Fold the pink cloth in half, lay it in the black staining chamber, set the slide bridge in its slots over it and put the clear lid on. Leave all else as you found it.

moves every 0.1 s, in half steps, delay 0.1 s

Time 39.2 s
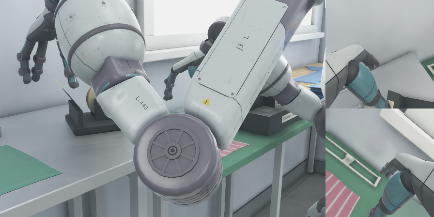C514 R515570555499600500417499555119t521486652i530630654m506630655e630583533 L432538465500600501584501446119t521514652i530370654m506370654e505553376

hold
Li499500500m500502500
Li497500500m500524498
Li494500500m500554482
Li493500499m502567454
Lm503550448
Lm502522462
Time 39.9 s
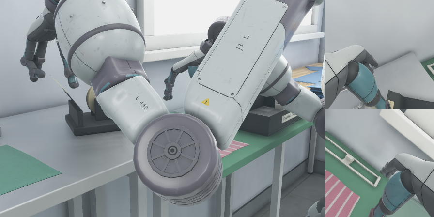C514 R515570555499600500417499555119t521486652i530630654m506630655e630583533 L432538465500600501584501446085t521514652i522374654m508443607e505553376

hold
Lm500502492
Lm500501494
Ri499500500m500498500
Ri497500500m500476498
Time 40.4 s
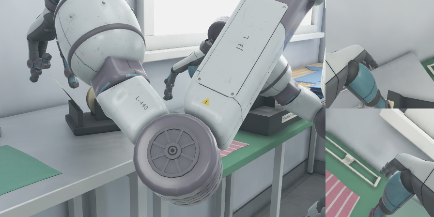C514 R515570555499600500417499555119t521486652i529630654m506629654e630583533 L432538465500600501584501446083t521514652i522375654m508446593e505553376

Ri494500500m501446482
Ri493500499m502433454
Rm502450448
Rm502478462
Rm501494484
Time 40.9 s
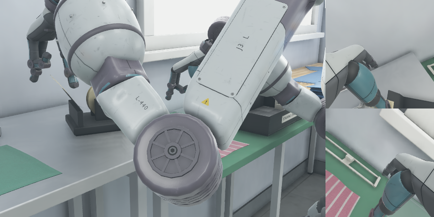C514 R515570555499600500417499555084t521486652i522626654m508556602e630583533 L432538465500600501584501446083t521514652i522375654m508446593e505553376

Rm501498492
Rm500499494 Li499501500
L501492502t500497501i499504500
L503480505t500493501i500507500
L513462513t500490501i500507499
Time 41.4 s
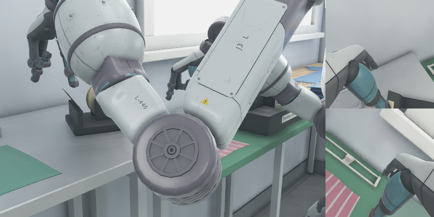C514 R515570555499600500417499555083t521486652i522625654m508554593e630583533 L432536466500600501584501446074t522509653i521382656m508446593e504553377

L524448525t500489501i500507499e460478513
L541454540501500502500t500490500i500507499e458466495
L558476553502500503500t500489500i500508500e473480499
L568502560503502505500t500489500i500505500
L570514564503502505500t500490499i500505500
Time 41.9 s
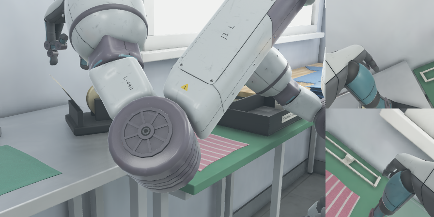C514 R515570555499600500417499555083t521486652i522625654m508554593e630583533 L445529478496600502584504445052t522492653i522393655m508446593e497549379

L568524565503500505500t500497500i500505500
L566532562503500505500t500486500i501518499m501500497
L562538559505500504500t500499500i500502498m500499500
L556540554505500504500t500496499i500502499
L545534545t498504499i499492499
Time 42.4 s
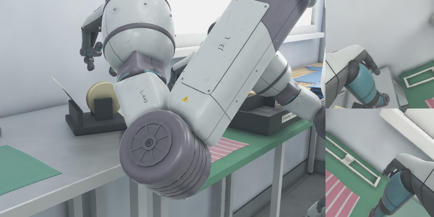C514 R515570555499600500417499555083t521486652i522625654m508554593e630583533 L461538494492600505584509446041t522485653i522401653m508445593e502557388

L533524531
L518514516
L507506507m500501500
L501502502501500502500t500501500i500499500
Lt501501500
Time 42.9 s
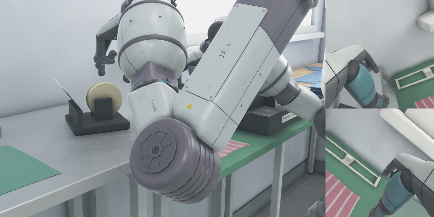C514 R515570555499600500417499555083t521486652i522625654m508554593e630583533 L464541497491599505583510446045t520487652i521397653m508446593e504560390

hold
hold
B496501498
B485503494
B470505488
B456508482
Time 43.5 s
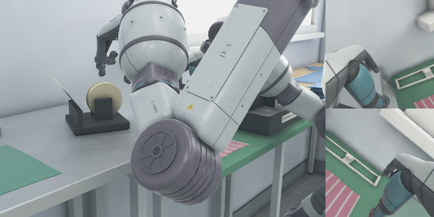C514 R520571554500600500417500556083t521486652i522625654m508554593e635583529 L467541496492600505583510444045t521487652i521397653m508446593e507560388

B446510477
B440512474
B438512474
B442511476
B450510479
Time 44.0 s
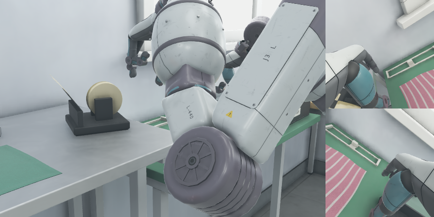C514 R547570540499600500422499563083t521486652i522625654m508554593e662583504 L491541487492599506578510438046t521487652i521397653m508446593e522560375

B461508483
B475505489
hold
hold
hold
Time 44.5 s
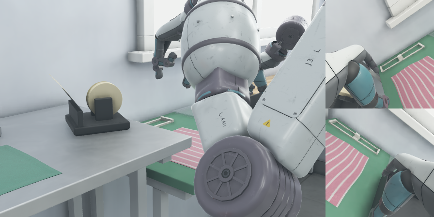C514 R561570532499600501425499566083t521486652i522625654m508554593e672583494 L503540481492599507575511435046t521487652i521397653m508446593e528560370

hold
hold
hold
hold
hold
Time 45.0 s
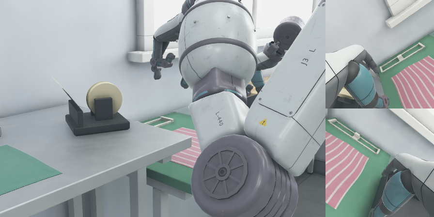C514 R560570532499600500425499566083t521486652i522625654m508554593e671583494 L502540481492599507575510435046t521487652i521397653m508446593e527560370

hold
hold
hold
Le512512511
Le533530528
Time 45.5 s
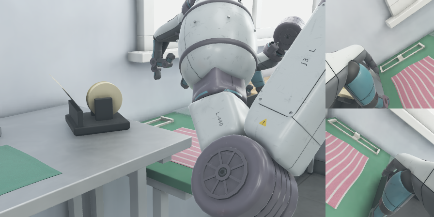C514 R560570532499600500425499566083t521486652i522625654m508554593e672583494 L502540481492599507575510435046t521487652i521397653m508446593e528560371

Le551542543
Le555544549
Le555540552
Le555538552
Le553534553
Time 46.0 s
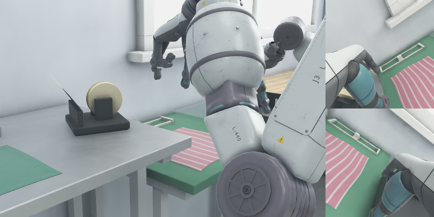C514 R560570532499600500425499566083t521486652i522625654m508554593e672583494 L502541482492599507575510435046t521487652i521397653m508446593e542571383

Le554532555
Le555528557
Le556524558
Le555522559
Le553518561
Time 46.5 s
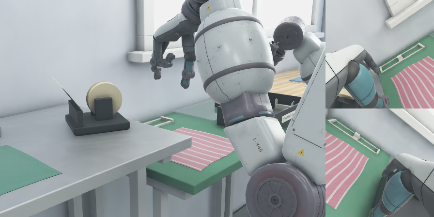C514 R560570532499600500425499566083t521486652i522625654m508554593e672583494 L502541482492599507575510435046t521487652i521397653m508446593e556578398

Le553516561
Le539508546
hold
hold
hold
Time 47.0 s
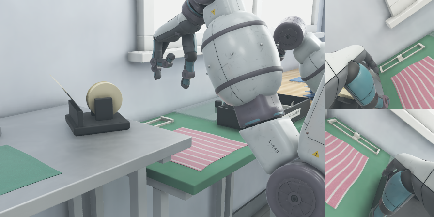C514 R560570533499600500425499566083t521486652i522625654m508554593e672583494 L502541482492599506575510435046t521487652i521397653m508446593e564580407

R486498497501500502500t500502501i499497501e500498524 L498512504e492500474
R471498496502500503500t500505501i499494500e499494552 L494526509501500502500e485498442
R448496494506500505500t500509501i500491500e490488574 L490544517504500502500e480494414
R432496493508500509500t500511501i500491499e473490560 L486556522505500504500e498496419
R424496491510500510500t500512501e459496528 L484566523506500505500e525504440
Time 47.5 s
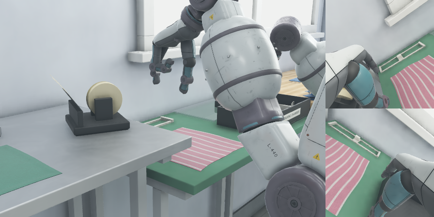C514 R553570532497600504425495566073t521492653i521616656m508554593e669581506 L500547484491599507575512435046t521487652i521397653m508446593e561579393

R422496488508498512500i500495499e455496526 L487570523506500505500
R422498488508498512500t500504498i500495500e459492540 L487572523506500505500
R426502490509500513500t500506499i500494500e466492528 L488574525506500505500
R435518493507500510500t500508500i500494500 L489578522506500505500
R447530493506500508500t500505500i500495499 L490578517
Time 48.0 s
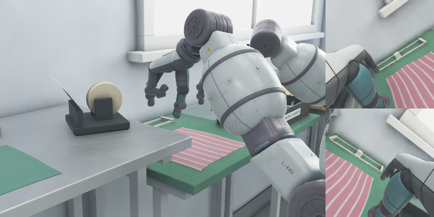C514 R531570529487598512426482565053t522507653i522606654m508554593e658580512 L496567491486598511574518436046t521487652i521397653m508446593e572581385

R467548494t500505500 L492580510504500502500
R486560497t500504499 L497576507
R497556499t500502500i500497499 L501560504
R500542500t500507500i501492499m500500497 L501542502
R500522500t498501500i500501500m500501500 L500522500
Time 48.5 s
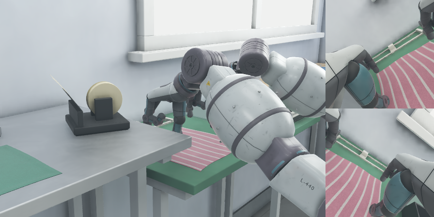C514 R527583528485598513426480564044t522513653i522600653m508554593e661581508 L495584492485598513574520436046t521487652i521397653m508446593e579581380

Rt497500499
R500500500t498498499
Rt500499499
R500502500t501499500 L500502500
R500510500 L497510499
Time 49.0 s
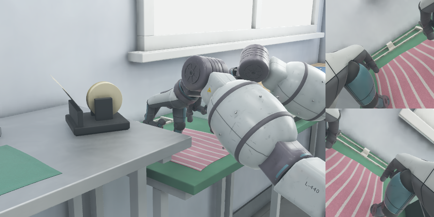C514 R527584528485598513426480564046t520513652i522603653m508555593e661581508 L495585492485598513574520436046t521487652i521397653m508446593e580581380

R499520498500502500500 L497518499
R499526498t501500500 L497524499
R497524499 L498522501
R498518501 L498516501
R499516503t499501500 L498516501
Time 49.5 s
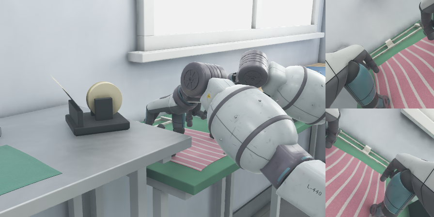C514 R526588528485598513427480565046t520513652i522603653m508555593e662581506 L495589492485598513574520436045t520487652i521397653m508446593e581581379

R499514503 L498514501
R499512503 L497512502
Rt498499500 L497510502t500502500
R498510504
hold
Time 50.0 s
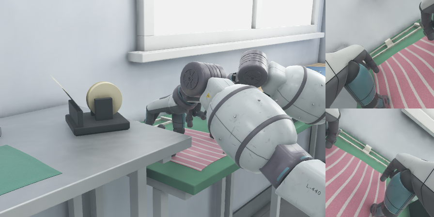C514 R526588528486598512427481565045t520513652i522603653m508555593e662581506 L495589492486598512574519436045t520487652i521397653m508446593e580581379

hold
R496510505t498499500 L495510503t500502500
R494510509 L492510506
R489510512 L488510511
R486510515 L485510513
R484512518t498503500 L483510514t499498499
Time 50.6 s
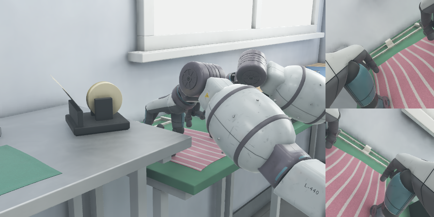C514 R525588529486598512427482565050t519509652i522603653m508555593e660581507 L494589493486598512574518436049t520491652i521397653m508446593e579581381

R484512518t497505500 L481510515t498495499
R487512516t498507500 L483510514t498494499
R492510513t498508500 L490508510t499495500
R497500507t499509500e510496518 L497500502t499495500
R501492504t499510500e509494528 L502490499t500495500
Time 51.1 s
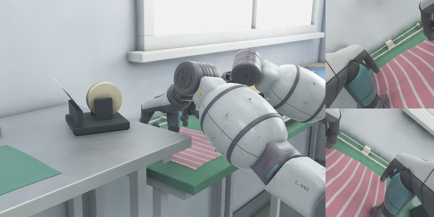C514 R523588531486598512426482565047t517511652i522603653m508555593e658580509 L492589495486598512574518436046t519487651i521397653m508446593e577581383

R502490503t500507500e507494522 L503488498t501497500
Rt502500500 Lt501501501
Rt502496500 Lt501503501
Lt502503500
R500500500t503497499i500499497 Lt502501499i500502497
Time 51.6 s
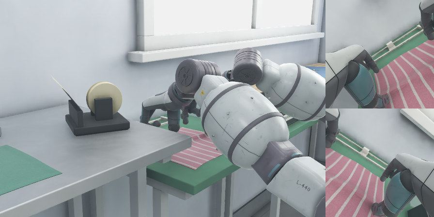C514 R523586531485598513427480565045t519514652i522603653m508555593e659580512 L492587495485598513574520436045t520487652i521397653m508446593e578581382

R502500499499500498500t503502494i501495492 L502502499499500498500t502496494i501505492
R504500495496500498500t503504493i501496492 L504500495498500497500t501495493i501505492
R507500493494500495500t501503494i501496492 L505500494495500496500t501497494i502504492
R509500492496500493500t501503493i501496492 L507500493494500495500t501497493i502504492
R509500492496500493500t501505490i501496492 L508500494496500493500t502495490i502504492
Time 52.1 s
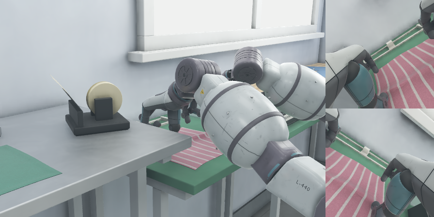C514 R525586530488599510426484565037t522518644i523596642m508555593e658580511 L493587494488599510575516435036t523482644i523405642m508446593e577581383

R509502492494500495500t501505490i501496493 L508500494496500493500t501495490i501504493
R509502492494500495500t501505492i501496496 L508502494493500493500t501496493i501504497
R509504492496500493500t501504496i501496498 L508504494493500493500t500496497i500504499
R505506494496500493500t501504499i501496500 L505506494i500505500
R505508497497500495500i500495500 L504508495497500495500t500497499i500505500
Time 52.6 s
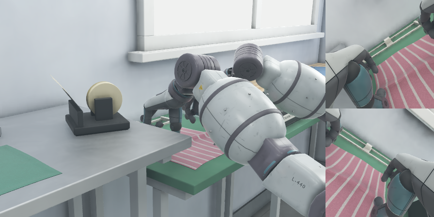C514 R527587528493600507425490566027t524525633i525590635m508555593e657580510 L495588492493600506575509435027t524475634i525411635m508446593e576581384

R505510497497500495500t500502500i500495500 L504510495i501505500
R507514496495500496500t500502500i501495500 L505514497498500497500t501498500i501505500
R504516495t500504500i501495500 L505518497498502497500t500495500i500505500
R503518498499500498500t500504500i501495500 L503518498i500505500
R502520499t500504500i500495500 L502520499499500498500t500495500i501505500
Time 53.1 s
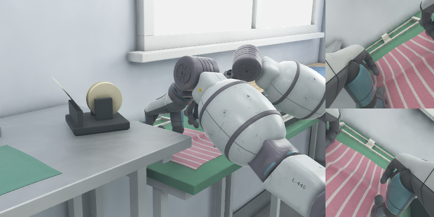C514 R528590527496600503425495566019t524529633i526582635m508555593e658580509 L496591491496600504575506434018t524471634i526418635m508446593e576581383

R500522500t500504500i500495500 L500522500t500496500i501505500
R500520500t500504500i500495500 L500520500i501505500
R500514500t500504500i501495500 L500514500t500497500i500505500
Rt500504500i501495500 Lt500496500i500505500
Rt500504500i501495500 L500502500t500496500i500505500
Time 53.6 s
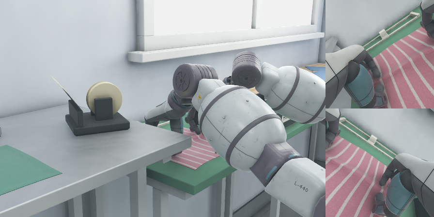C514 R528594527496600504425495566009t524536634i527574635m508555593e659581509 L496596491497600504575505435008t524464634i527426636m508446593e577581382

R500502500t500504500i501495500 Lt500496500i501505500
Rt500504500i500495500 Lt500496500i501505500
Rt500504500i500495500 Lt500495500i501505500
Rt500505500i500495500 Lt500495500i500505500
Rt500505500i501495500 Lt500495499i500505499
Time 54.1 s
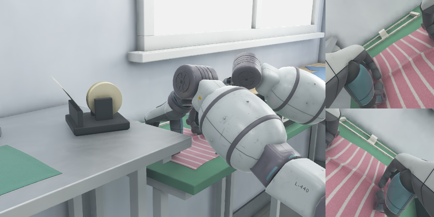C514 R528595527496600504425495566000t524542634i527567636m508555593e659581509 L496596491496600504575505435000t524458634i528434636m508446593e577581382

Rt500505499i501495499 Lt500495500i501505499
Rt500505500 Lt500495500
Rt500505499 Lt500495500
Rt500503498i500497498m500499499 Lt500497498i500503498
Rt500508496i501492495m500499496 Lt501493496i501508495m500500497
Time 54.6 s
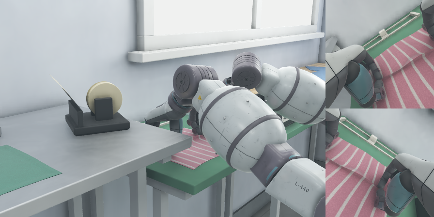C514 R528595527496600504425495566000t524545634i528565636m508555593e659581509 L496596491496600504575505435000t524454634i528435637m508446593e577581382

R500498500t501512494i502488493 L500500500t501489493i502512492m501501496
R503490501t501512494m500500496 L503492501t501488493
R504480502499500498500i502488493m500500496 L504480502t501488494m500500496
R508462504t501512494m500500496e490496517 L508462504497500499500m500500496
R511444505499500498500m500500496 L512446504m500500496
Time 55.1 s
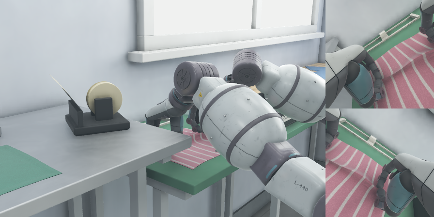C514 R529591527497600503425496566000t524545634i529564636m508554586e658580510 L497592491497600503575505434000t524454633i529437635m509446587e576581384

R514426510499500498500m500500496 L516426506498500497500m500500496e467498527
R516414509496500498500m500500496e469490529 L520412508498500497500m500500496e432488514
R516408509497500495500m500500496e462482547 L520406508497500495500m500500496e423486521
R515412514497500495500e457482546 L518414512e436490541
R504440534m500501498e464484539 L505440535498500497500m500499498e456494564
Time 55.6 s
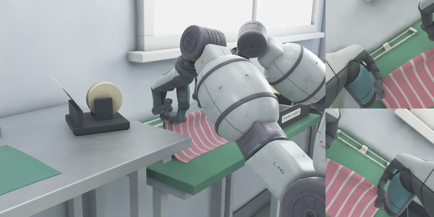C514 R533569529498600501425498566000t523545633i529564636m508554580e651577519 L502570493499600502576502435000t524454633i529437635m509447581e563579390

R490476557498500497500m500501498 L492476559496500498500m500499498
R478516571 L478512571m500498498
R471544571m500501499 L471544571499500498500e467490530
R471566561 L469564562e462488501
R473572552 L472572551e476492497
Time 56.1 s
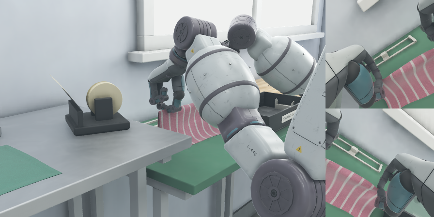C514 R527575546501600500425501566000t523545633i529564636m508556578e649575525 L496576511500600499576499435000t524454633i529437635m509444579e554577401

R476578540 L476578540
R481576532 L479576533
R484562523 L484562523
R488544515 L488544515
R495522506 L495522506
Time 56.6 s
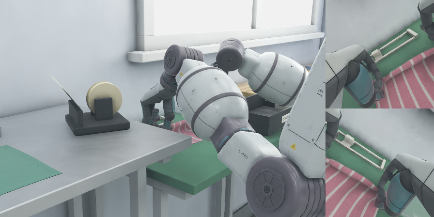C514 R523590553501600500425500566000t523545633i529564636m508556578e651575525 L492591517500600499576499434000t524454633i529437635m509444579e555578402

R500510500
hold
hold
hold
R501484502 L500484500
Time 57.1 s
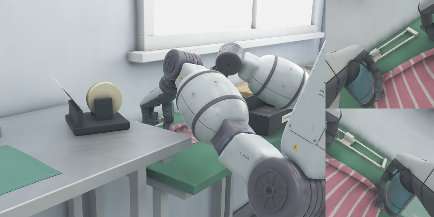C514 R523591553500600500425500566000t523545633i529564636m508556578e651575524 L492592517500600500576500434000t524454633i529437635m509444579e555578402

R501462502 L501464502
R502432503 L502432503
R505412504e472484526 L505412504
R507398507e466480535 L506396505
R511396512 L511398512e457480546
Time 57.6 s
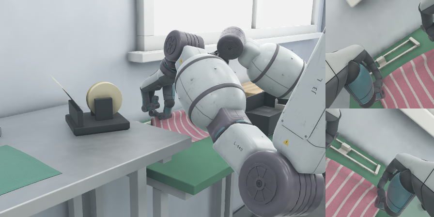C514 R524573554499600501425499566000t523545633i529564636m508556578e646572529 L493574518499600501576501435000t524454633i529437635m509444579e550576408

R527410530 L529412531e438472544
R544428550 L545428552e443468551
R562460569 L562458567e453470551
R571482580 L573480579e459470550
R578498583 L575496582e462472547
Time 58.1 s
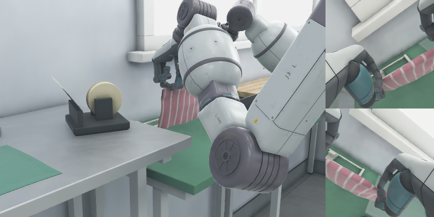C514 R536558567500600500425500566000t523545633i529564636m508556578e650568539 L505559532500600500576500435000t524454633i529437635m509444579e537568420

R575498582 L575498582e457464551
R574500580500498500500 L574500580e454460553
R572500582 L572500582e458456560
R572500582 L574500580e457450565
R574500580 L577498581e454440567
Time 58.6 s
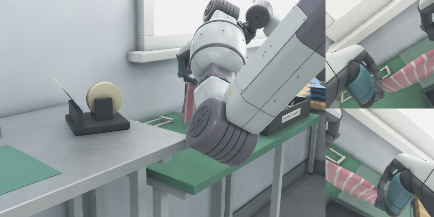C514 R555558588500600500424500565000t523545633i529564636m508556578e668564546 L524559552500600500576500435000t522454633i529437635m509444579e526558435

R572502582 L572498584e471446575
R572504584 L571504583e509468581
R577504578 L579504577e539488580
R583504562 L584504564e550498570
R585514522498500497500 L587512525498502497500e549510540
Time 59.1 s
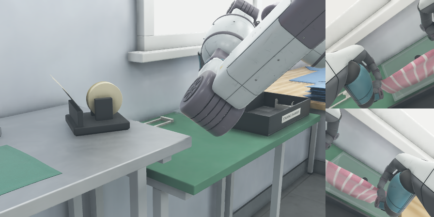C514 R574558608500600500425500566000t523545633i529564636m508556578e685559550 L543559573500600500576500435000t521453633i529438634m509444579e528550455

R584528484493500493500 L584526484494502492500e542524508
R568528461492500491500 L567530460494500492500
R553526457494500492500 L552528455496500493500
R542528459496500493500 L542528459496500493500
R540532466494500492500 L540532466493500493500
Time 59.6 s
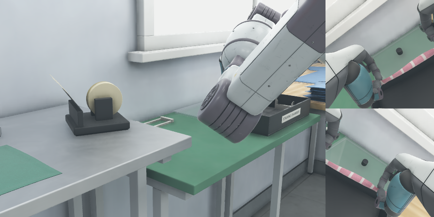C514 R591565601505600495425507565000t523545633i529564636m508556578e701559542 L560566565506600496575493434000t520453632i529438634m509444579e537557453

R535538469492500491500 L535538469492500491500
R531542471490500490500 L531544471492500491500i502510494e516518482
R528548474490500490500 L526548475490500490500
R526548478492500491500 L523550477490500490500
R526552478490500490500e514506478 L524550479490500490500
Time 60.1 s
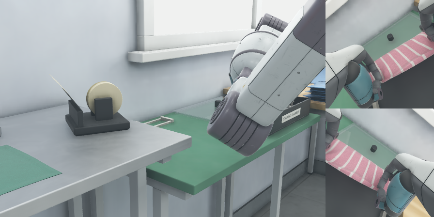C514 R601578593514598487426519564000t523545633i529564636m508556578e708560536 L569578557515598488574481436000t520453632i528438635m509444579e542562448

R526550478490500490500e513506479 L528552476490500490500
R529544475489500488500e515502483 L529544475489500488500
R531536471489500488500 L531538471489500488500
R531528471489500488500 L533526473490500490500e499504491
R528522476490500490500 L529522475492500491500e481494496
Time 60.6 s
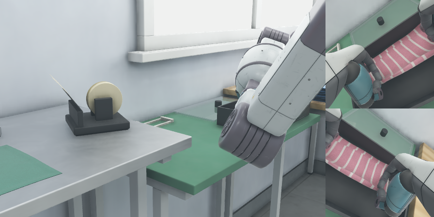C514 R608587586523595479428531562000t523545633i529564636m508556578e712560532 L577588551523595480572469438000t520453632i528438635m509444579e546566443

R515510487496500493500 L514510488494500495500e479490502
L504504495
hold
hold
hold
hold
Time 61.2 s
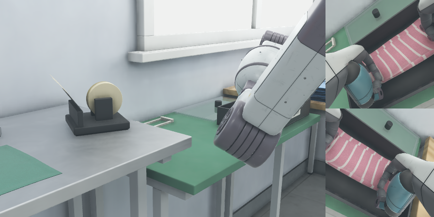C514 R610588584526594478429534562000t523545633i529564636m508556578e713560532 L579589549526594478571466439000t520453632i528438635m509444579e544565443

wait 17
R500498500 L499498503e491494504
R497496502t502508496i501493495m500499502 L498496504t505493497i501505495m500500502e481488508
R496494505t502499498i499505498m500498508 L493494504t504502499i499493498m500500505e475484510
R495496506t501492499i497515499m500499509 L493496504t504510501i498483500m500500508e474484508
R495494506t501490500i497517500m500500508 L493494504t504512502i498482501m500501511e474482508
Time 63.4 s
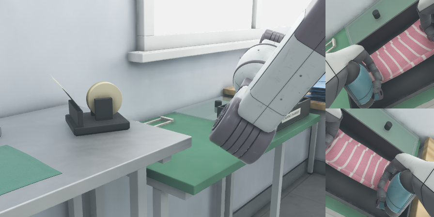C514 R610587585526594478429534562000t524544632i528569634m508554585e712560533 L578588550526594478571466439000t523455632i528431634m509445583e539562445

R493488504m500501508 L495490506e473480511
R493476504502500503500t500496501i499505501m500499505 L496478505502500503500m500501506e466472514
R496464505506500508500m500500504 L495464503506502505500t500501500i500499500e452460518
R498444508512500514500 L488442501511502512500e432442522
R497430514517500518500 L477428499515500519500e416426523
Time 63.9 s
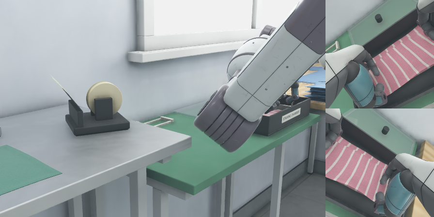C514 R608582587522595480428530563012t524536633i526581636m508554593e712559534 L577583551523595480572470437011t525464633i526419635m509446593e528553448

R498428526519500521500 L463428496519500521500e409414518
R500440532519500521500 L453440495519500521500e420426503
R500458529515500519500 L456458496516500516500e449454493
R501472519512500514500 L470470499511500512500e473476492
R501486509 L486486497
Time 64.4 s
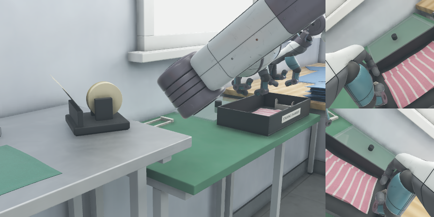C514 R607566594505600496425506565012t524536633i526581636m508554593e716559531 L566567551505600496575494434011t524464633i526419635m509446593e512538449

hold
hold
hold
hold
R500500500 L500500500
